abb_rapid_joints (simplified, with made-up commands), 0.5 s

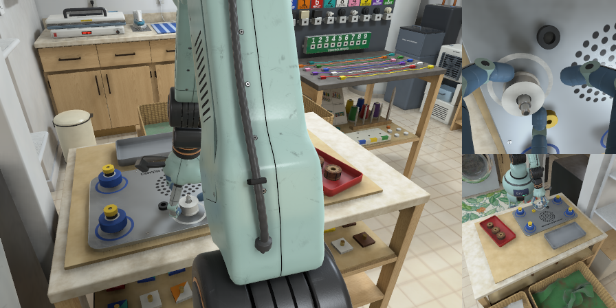R joints -14 15 127 8 18 25, 388 125 46, 18 13 -98, 94 -32 13, 55, tips 0 -37 139, 29 16 136, -32 19 138. Torso joints 225. Base. Camera -225 36 524, 86 -3 -50, -3 -100 0
MoveAbsJ [-14.2,14.7,126.6,7.9,17.6,24.7], v10, fine, tool0;
g_MoveTo 55.2;
Set_thumb [0.0,-36.8,139.3];
Set_index [28.5,16.2,136.0];
Set_middle [-31.9,19.0,138.0];
Set_torso [225.3];
Set_base [0.0,0.0,0.0];

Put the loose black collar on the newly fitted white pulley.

MoveAbsJ [-14.4,11.2,125.8,6.2,21.9,26.6], v60, fine, tool0;
g_MoveTo 56.6;
Set_thumb [0.0,-35.9,138.1];
Set_index [30.8,17.7,137.2];
Set_middle [-32.0,19.5,138.0];
Set_base [0.0,-0.1,0.0];
